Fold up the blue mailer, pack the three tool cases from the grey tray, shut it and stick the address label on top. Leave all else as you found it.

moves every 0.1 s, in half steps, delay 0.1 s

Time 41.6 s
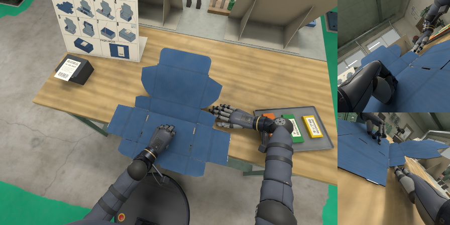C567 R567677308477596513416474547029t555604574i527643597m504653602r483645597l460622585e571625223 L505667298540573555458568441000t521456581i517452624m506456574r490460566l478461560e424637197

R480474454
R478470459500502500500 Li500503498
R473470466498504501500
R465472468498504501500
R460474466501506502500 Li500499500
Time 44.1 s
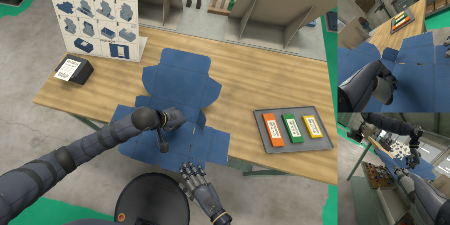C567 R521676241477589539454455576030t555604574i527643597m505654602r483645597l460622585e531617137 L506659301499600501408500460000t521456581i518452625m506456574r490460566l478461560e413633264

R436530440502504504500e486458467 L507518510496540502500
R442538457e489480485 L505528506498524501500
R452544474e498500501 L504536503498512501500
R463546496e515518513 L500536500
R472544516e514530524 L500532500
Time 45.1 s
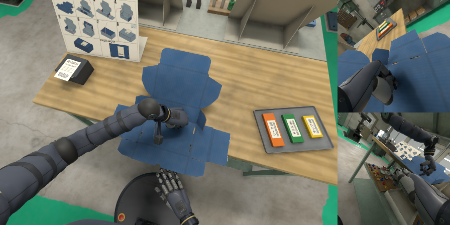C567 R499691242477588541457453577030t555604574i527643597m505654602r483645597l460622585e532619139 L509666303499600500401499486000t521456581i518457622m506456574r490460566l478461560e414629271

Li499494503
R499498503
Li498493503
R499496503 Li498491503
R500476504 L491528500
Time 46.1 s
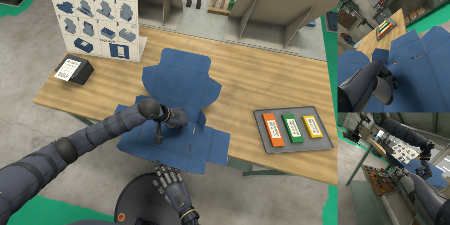C567 R499677247476588540457453577030t555604574i527643597m505654602r483641602l460620588e531618138 L509666303499600500401499486000t521456581i518456623m506456574r490460566l478461560e414629271

R513464551499500498500m499497503r499504495l500502499e495524527
R517474558496500495500m499500500r498507492l500503498e493532537 Li498489504
R519482558490500494500r498507491l500503497e487536544 Li497485504
R520490550488500493500r497506493e487538546 Li498491503
R518496542485500492500r495506493e486534544 Li498488503
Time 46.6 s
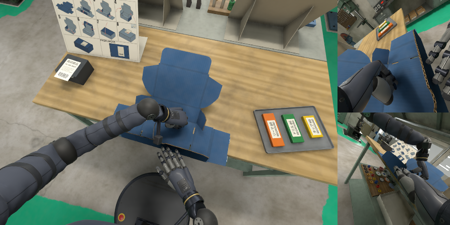C567 R503671259480592535455460580030t555604574i527643597m504654602r486645598l461623586e528626147 L509666303499600500401499486000t521456581i518454623m506456574r490460566l478461560e414629271

R514502533485502492500e488526539 Li498488504
R509502520491502495500r494502497e491516524 Li499494503
R504504505r494499500l499500500e500504504 Li499496502
R500504482507500506500r493499500e535482475 Li499497502
R499506461516500510500e569460450 Li499497501
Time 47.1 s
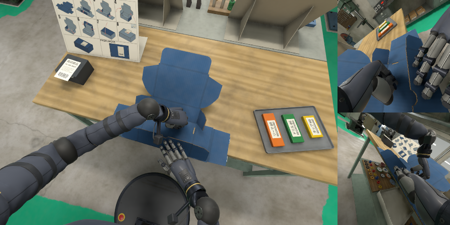C567 R504671261482593532454464581030t555604574i527643597m504654602r482649592l460623585e530628150 L509666303499600500401499486000t521456581i518456622m506456574r490460566l478461560e414629271

R514510445516500510500r496498503e588448447 Li499498501
R532512441510500506500r497497503e604442457 Li500499501
R551514445501500502500r498497503e609440473
R567514450492498497500r499498502e605440488 Li500499500
R578510459486494493500r500499501e591442496 Li499497501
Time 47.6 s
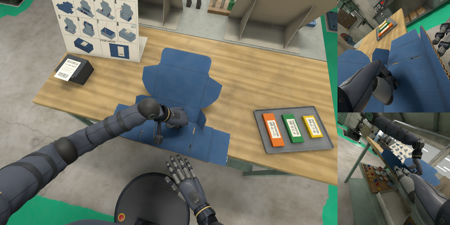C567 R515673246479590537455457578030t555604574i527643597m504654602r479645596l460623585e558612140 L509666303499600500401499486000t521456581i518458622m506456574r490460566l478461560e414629271

R585508464482492491500r502500501e579444502
R587508468481492487500r503500501e574444507
R579508471481492489500r503500501e567446510 Li499497501
R548504484488494493500
R516502497
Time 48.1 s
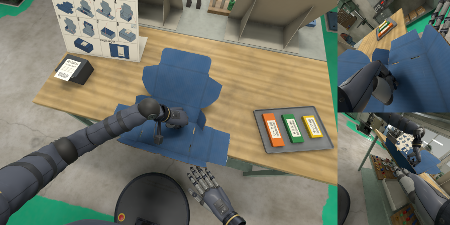C567 R535675237485596522446473580030t555604574i527643597m504654602r482645597l460623585e577598142 L509666303499600500401499486000t521456581i518458622m506456574r490460566l478461560e414629271

hold
hold
Li500498501
R503498505 Li500499501
R512490525500492500500
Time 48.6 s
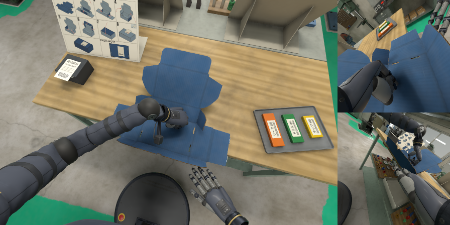C567 R535675237485597522446474580030t555604574i527643597m504654602r482645598l460623585e577598142 L509666303499600500401499486000t521456581i518458622m506456574r490460566l478461560e414629271

R520482548500482500500 Li500499500
R531480561500474500500 Li499498500
R537480564500470500500r500501499 Li499497501
R534480566498468501500 Li499496501
R525480566498466501500m500497503
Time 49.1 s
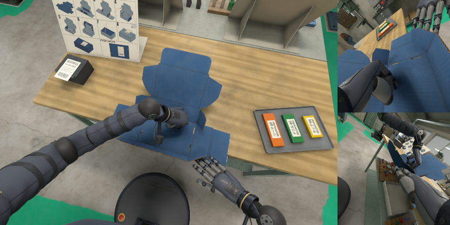C567 R544670252480597517428474564029t555604574i527643597m505652604r483645597l460623585e591600160 L509666303499600500401499486000t521456581i518458622m506456574r490460566l478461560e414629271

R509482566500464500500 Li499496501
R493488565500462500500r500499500 Li499496502
R480494560500464500500m498502497 Li499499501
R470500554500468500500m498503496 Li499496502
R465506548500476500500m499505494 Li500499501
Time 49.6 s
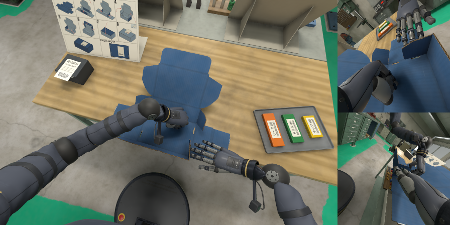C567 R541667268476597510410474535028t555604574i527643598m504650605r483644597l460623585e590612182 L509666303499600500401499486000t521456581i518458622m506456574r490460566l478461560e414629271

R465508543500482500500 Li500499500
R466510532500486500500i500501499m501502498 Li500501500
R476512514500492500500m501500500
R513510481502512504500
R551506449503530507500 Li500501499
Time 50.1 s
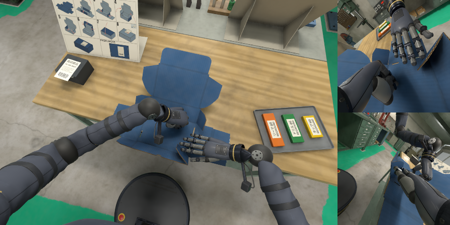C567 R535669274474596507407473526030t555604574i527644596m504654601r483644597l460623585e586618193 L510666304499600500401499486000t521456581i518459622m506456574r490460566l478461560e414629271

R563508432505538511500
R551510431505542511500
R528518429507544510500
R505526427510546511500
R492532426510548511500
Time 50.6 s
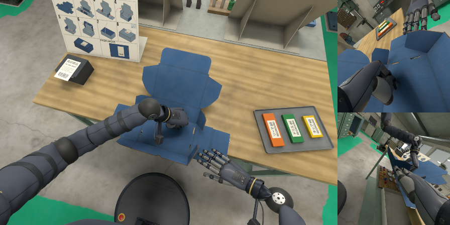C567 R547673255470592524427461557030t555604574i527644596m505653602r483645597l460623585e587608164 L509667303498600500401498486000t521456581i519461620m506456574r490460566l478461560e414629271

R484536430509548509500 Li500499501
R481544445507540506500
R479550466504530503500
R482552491501518502500
R487548510500510500500
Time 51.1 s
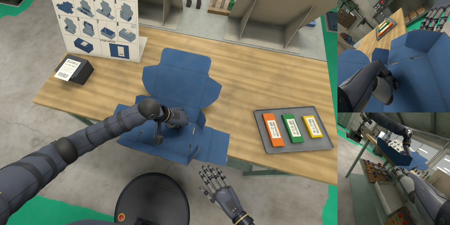C567 R543684241475588540455453576030t555604574i527644596m505653602r483645597l460623585e560611140 L509666303498600500401498486000t521456581i519461620m506456574r490460566l478461560e414629271

R497532530 Li500499500
R505514544500502500500
R511504552e528520535 Li499499501
R513496551 Li499498502
R508476531r500499501
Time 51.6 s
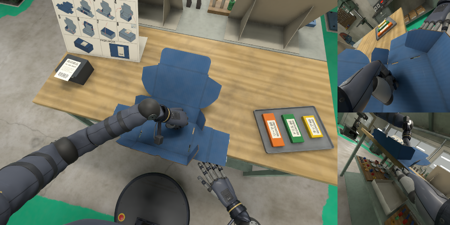C567 R544690251477588542458452577030t555604574i527644596m505653602r483644597l460623585e558619146 L509667303498600500401498486000t521456581i519464619m506456574r490460566l478461560e414629271

R498454510r500499502
R487448502r500501500
R480448505
R472452507 Li499496502
R465458510i500502497e537472504
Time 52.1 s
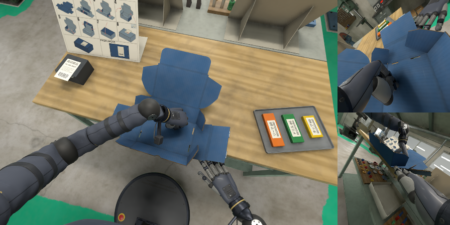C567 R541677254477588541458453578028t555604574i526640601m505653602r483645597l460623585e568612146 L509667303498600500401498486000t521456581i520465618m506456574r490460566l478461560e414629271

R457468512e543478515 Li499495503
R456478514i501504495e537488522 Li498493503
R456486514e521500521 Li498493504
R458490513i503505495e494516510 Li498492504
R471496509i503504495e483516501 Li497490505
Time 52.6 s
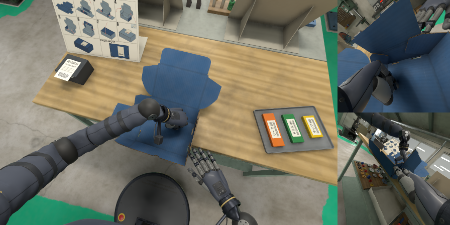C567 R530671257477588542458452577028t555604574i524641599m505653602r483645597l460623585e575610150 L509667303497600500401497486000t521456580i520467617m506456574r490460566l478461560e414629271

Ri504504495e492508502 Li497490505
Ri505504495 Li497489506
Ri505503497 Li497488506
R504502498i505503497
R523508492i505502497e506490495
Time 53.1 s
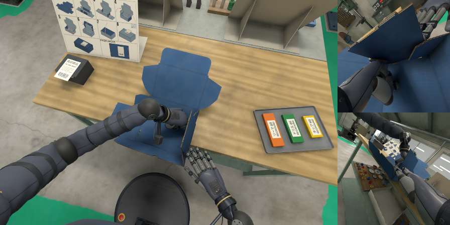C567 R528671258476588542459452577030t555604574i525645595m505653602r483645597l460623585e575611151 L508667303497600500401497486000t521456581i520467617m506456574r490460566l478461560e414629271

R544516486i505502498e486494480 Li496486507
R553516477e467498467 Li496486507
R547512460i502500500e457492456 Li496485507
R535510443i500500501e454482449
R519502429i498499501e450470442 Li496485507
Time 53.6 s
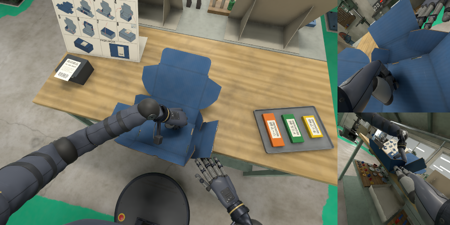C567 R539673250476588542458452577031t555604574i530646593m505653602r483645597l460623585e569609143 L508667303497600500401497486000t521456581i520466617m506456574r490460566l478461560e414629271

R509494430i497499501e454466444 Li496485507
R503496461i497497503 Li496484507
R502500490 L497510499
L499486498i496485507
L500458500
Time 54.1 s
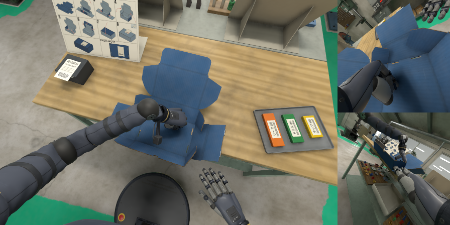C567 R541673238477588542458452577029t555604574i527643596m505653602r483645597l460623585e559604133 L508667303497600499401497486000t521456581i519461619m506456574r490460566l478461560e414629271

L501440502i498495503
L499436498i500499501
L499436498i500502500
L496438502
L487444506499502498500i500501500
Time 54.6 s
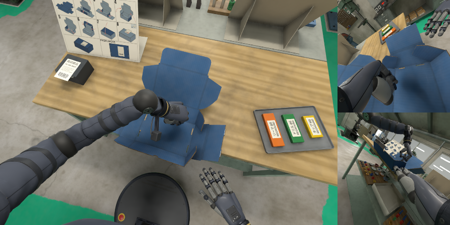C567 R541673238477588542458452577029t555604574i527643597m505653602r483645597l460623585e559603133 L508650303497600500401497486000t521456581i517451625m506456574r490460566l478461560e414626275

L468454513500504496500i500501500
R498500501 L440468522500506491500
L416480529499510489500
L403488533498512487500
L398490537499512485500
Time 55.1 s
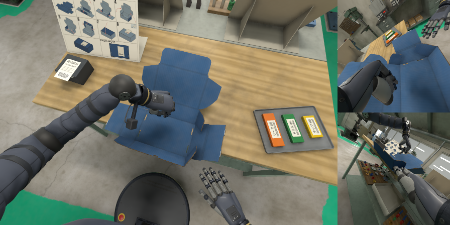C567 R541673238477588541458452577029t555604574i527643597m505653602r483645597l460623585e559604133 L493640308504600500400504492000t521456581i517452624m506456574r490460566l478461560e403622277

L396492538499512485500e416482473
L395492536499514485500e425482472
L395494536499514485500
L395494539500512487500
L395492539500512487500
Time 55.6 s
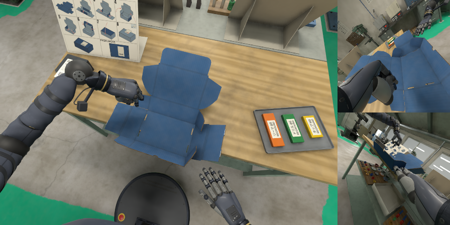C567 R541673238477588542458452577029t555604574i527643597m505653602r483645597l460623585e559604133 L464638319519598498402519504000t521456581i517452624m506456574r490460566l478461560e380617271

L410492534500512487500
L451496519
hold
hold
hold
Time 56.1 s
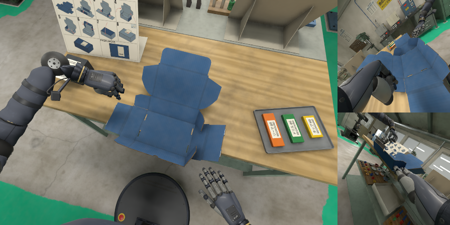C567 R541673238477588541458452577029t555604574i527643597m505653602r483645597l460623585e559604133 L449636325526596497404526511000t521456581i517452624m506456574r490460566l478461560e372612268

hold
hold
R499500498
R499498498
R499498498
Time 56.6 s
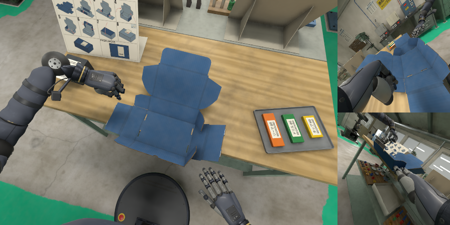C567 R541673238477588541458453577029t555604574i527643597m505653602r483645597l460623585e559603133 L449637325526597497404526511000t521456581i517452624m506456574r490460566l478461560e372612268

hold
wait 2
Rt506497502i499498503m500499501
Rt521476515i498493509m500491509r500496503l501499501
Rt520447533i496478520m499479516r502486512l503496505
Rt493420545i496469523m499468518r503480516l507490511
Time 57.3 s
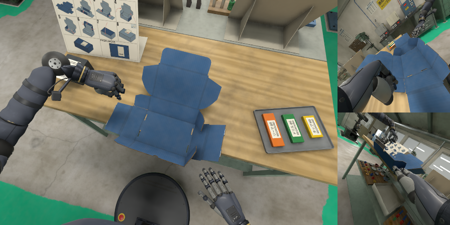C567 R541673238477588541458452577033t563599578i526641600m505651604r483644598l460623585e559603133 L449636325526597497404526511000t521456581i517452624m506456574r490460566l478461560e372613268

Rt448409536i497476516m499468514r504475517l509487513
Rt447434518i498482509m500478508r503481511l509486512
Rt459463502m500485504r502484507l505492506
Rt482485497m500492501r501489504l502495504
Rt491494498l501499501
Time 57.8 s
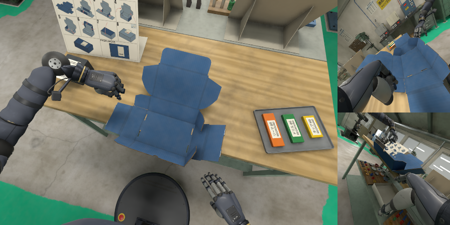C567 R541673238477588541458452577096t521492624i521606624m504609626r487612620l471605602e559603133 L449636325526597497404526511000t521456581i517452624m506456574r490460566l478461560e372613268

Lt504497502i499491502m500500502
Lt517483507i498462504m499497521r500501510l500501502
Lt528469507i502431493m498462549r498488538l498499519
Lt530459500i506420474m498408537r495443552l490470542
Lt520458488i508442469m499400508r493402525l481427531
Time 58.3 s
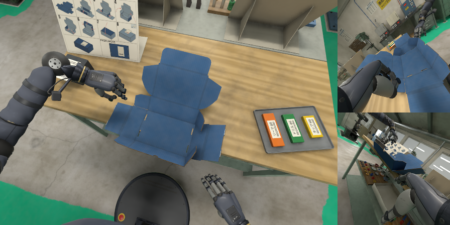C567 R541673238477588541458452577096t515488623i521606624m504606625r488607622l472604602e559603133 L449637325526597497404526511000t537441589i515415629m505452600r490461580l477463565e372613268

Lt507469484i509469476r495414497l484422507
Lt498482487m501477485l490448486
Lt498493493m501491492l500483488
Lt497498499m500494493r500493494l500493493
Lt499499500
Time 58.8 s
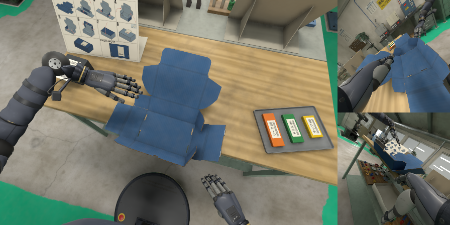C567 R541673238477588541458452577096t515488623i521606624m504606625r488607622l472604602e559603133 L449636325526597497404526511026t557397574i526360602m504351607r483362604l460382590e372613268

Lt499500502m500500499r500495496
Lt500500501m500501500r500497497
Lm500497496
Lt501500500
Lt502500499
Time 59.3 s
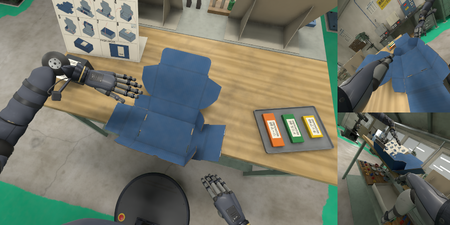C567 R541673238477588541458452577096t515488623i521606624m504606625r488607622l472604602e559603133 L449637325526597497404526511026t556396575i526360601m504351608r483355597l460378586e372613268

Lt501500500
hold
Lt501500500
Lt499500500
hold
Lt498499500
hold
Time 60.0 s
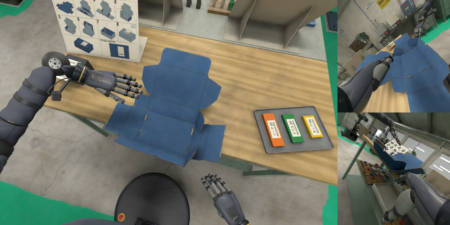C567 R541673238477588541458452577096t515488623i521606624m504606625r488607622l472604602e559603133 L449637325526597497404526511027t556397574i526360601m504350606r483355597l460378586e372613268

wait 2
Lt501500500
Rt500504501i500499500m500498500r500498500l500499501 L500502500
R497468508499486498500t500515501i500490501m500490500r500490500l500493504 L485522514
R494422520496468497500t500517501i500487501m500488500r500489500l500492504 L463550533t499500500
R492400530496458497500t500514500i500486500m500488500r500489500l501492504e630436554 L453564545i500497496m500501500
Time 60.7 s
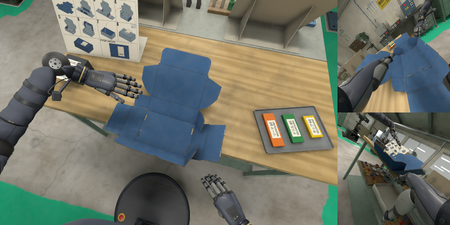C567 R540667239474588539452453574087t515497624i521599625m504600625r488600622l472600604e570598136 L447640327526597497404526511027t557397574i526360601m504350606r483355597l460378586e373613268

R489398534496458497500t500513500i500488500m500488500r500489500l501491504e622434570 L452568547t498499500m500497496
R487402542496460495500t500514500i500488500m500488500r500489500l500492503 L449568546t499499500m500496495
R484410554496464495500t500508500i500487500m500488500r500489500l500490502 L450566544
R485428553496472495500t500505500i500495500m500489500r500488500l500487501e583448609 L460556537t499500500
R488450545496480495500t500502500i500495500m500495500r500495500l500490500e561452595 L475542527t501501500
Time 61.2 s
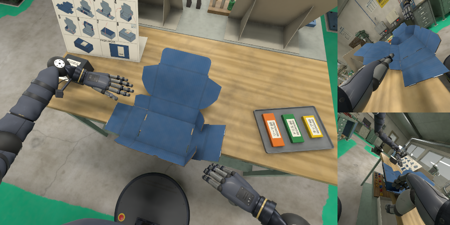C567 R537643249467591525427458554051t515516624i521581625m504583625r488585622l472588609e595585155 L434657338527596497404527511026t556396574i526360601m504350606r483355597l460378586e377614271

R491464537498486496500t500502500i500497500m500496500r500495500l500497499e534474568 L483534519t499500500m500501500
R492466535498488496500i500498500m500499500r500497500l500499500e512514545 L485530516m500497496
R489468536497488495500i500499500m500498500e498550538 L491534513500498500500
R478472542497490495500t500504500i500497500e487580546 L500540513
R471478547497490493500t500501500i500499500l500499500e477594559 L509544514501496502500t501500500
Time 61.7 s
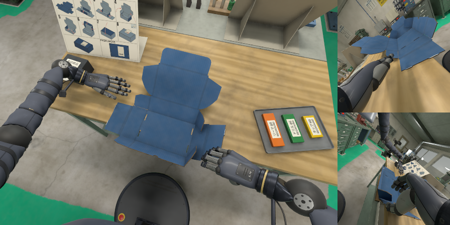C567 R534632260468593516418464544043t515518624i521576625m504576625r488576622l472579609e604583174 L429667344527596497404527510026t555396574i526360601m504351607r483355597l460378586e383614276

R465484552495492489500e471594578 L519544511501496502500
R446498559493498486500i500501500e463590599 L534538502500498500500
R426512564492502484500e454582617 L548530493500498500500
R418516565493504481500e443568627 L555516485
R416518566492506479500 L551504482m500497496
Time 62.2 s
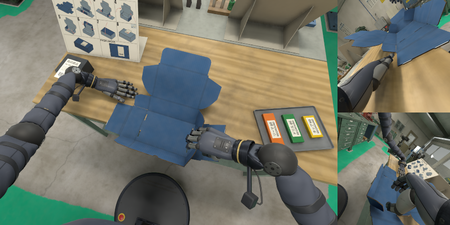C567 R521630275478597509412477542041t515519624i521575625m504575625r488576622l472577609e595608198 L437678346526596498404527508027t556396574i526360601m504349605r483355597l460378586e391617278

R416520566492506479500 L528502489
R422524564493504481500 Li501497496m500498496
R436530552493504486500 Lm500498496
R454536538495502489500 Lm500498496
R475544518499502494500 L501500497i500497495m500498495
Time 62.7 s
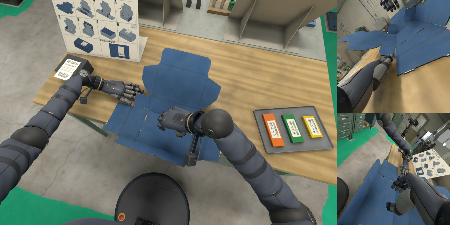C567 R500637292497600501412497547041t515519624i521575625m504575625r488576622l472578609e576618230 L444679343527596498404527507028t556396574i527359600m504348604r483355597l460378586e391619276

R494550505 Li500497495
R500554500 Li500497495m500499496
R502554499 Li501497494m500499500
R499554498 Li501497496m500502504
R500554500 Lm500502503
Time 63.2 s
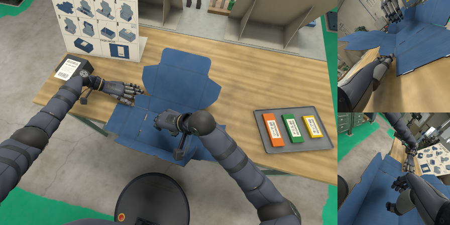C567 R497653294500600500412500547041t515519624i521575625m504575625r488576622l472578609e571623228 L444679343526596498404526507030t556396574i527358599m504345599r483355597l460378586e391619276

R500552500 Li500499498m500501501
R500548500
R500542500 Li500498497
R500532500500500500500 Li500499498
R500516500 Li500498497
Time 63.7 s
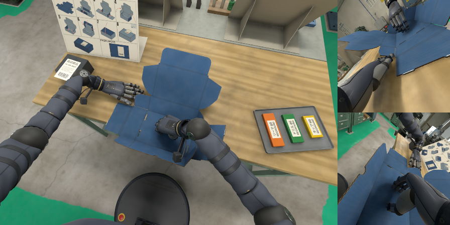C567 R497665295500600500412500547041t515519624i521575625m504575625r488576622l472578609e570625225 L444679343526596498404526507029t556396574i527359600m504347601r483355597l460378586e391619276

Li500500499
Ri500501500 Li500497496
hold
R503516496
Rt499502500m500501500 Li501497495
Rt499502501 L500502504i501497496
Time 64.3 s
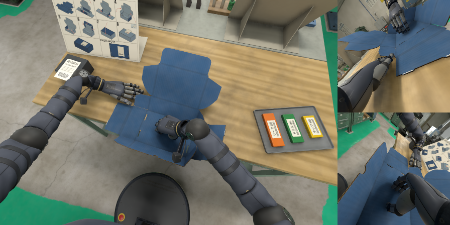C567 R497665295500600501412500547042t515518624i521575625m504575625r488576622l472578609e570625225 L444679343526596498404527508029t556396574i526359600m504346601r483355597l460378586e391619276

Li500500499
Ri500501501 L501502502
Rt500502500 Li500499498
Li500497497
Li501497496
L498490490i501497496
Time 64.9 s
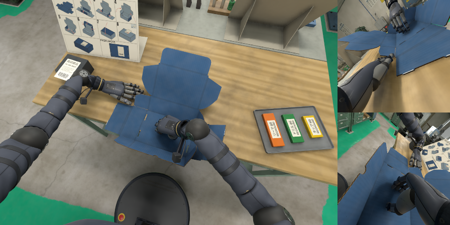C567 R497665295500600500412500547042t515518625i521575626m504576625r488576622l472578609e570625225 L444679343527596498404527508028t556396574i526359600m504346601r483355597l460378586e392619277

L495470471i501496494
L496458460500498500500i500496495
Ri501502500 L504458456500496500500i500498497
Rt500503500 L510464451500494500500i500498497
L516470446499492498500
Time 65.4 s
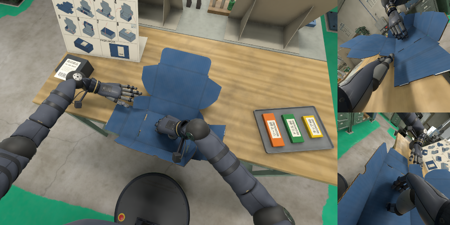C567 R497665295500600500412499547042t515518624i521574626m504576625r488576622l472578609e570625225 L443671335526597499404526506029t556396574i526358599m504347601r483355597l460378586e382620268

Ri500502500 L523478441499488498500i502497494
Rm500499500 L527486436500482500500i503496494
Rt499503500 L539496442500476500500i503498495
L551504454499472498500i501499499m502500500
R502516499 L556510469499474498500i499500501
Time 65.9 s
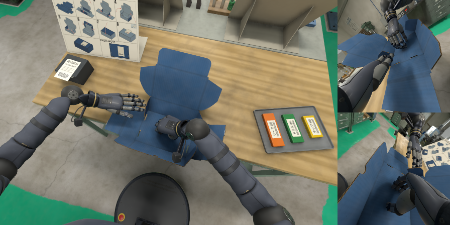C567 R497665295500600500412500548042t515518624i521575625m504575625r488576622l472578609e570625225 L450666319525597503404526490030t556396574i527356595m503347602r483355597l460378586e372622252

L551516482500478500500i499501503
L506510488500490500500i499501502
L443500487500506500500m501500500
L408494488500516500500m501500500
L401494487500516500500
